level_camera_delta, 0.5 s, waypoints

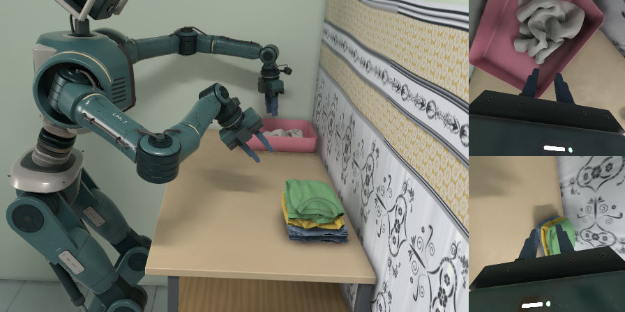R 105 480 1255, 66 73 18, 74 -67 4, 35. L 168 506 1754, 13 99 3, 41 -3 -91, 32. Base. Camera 646, 2 37 93, 100 -6 0

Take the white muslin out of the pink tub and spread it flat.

R500500500 L493584511499518505500 B500500500
